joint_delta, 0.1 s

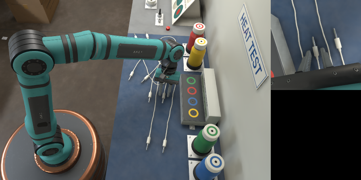R joints -31 10 105 -19 79 -49, 625 251 19, -3 -39 -92, -100 8 0, 28. Camera 581 -337 906, -9 55 -83, 99 15 -1

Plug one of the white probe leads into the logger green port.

R500500503500496501500
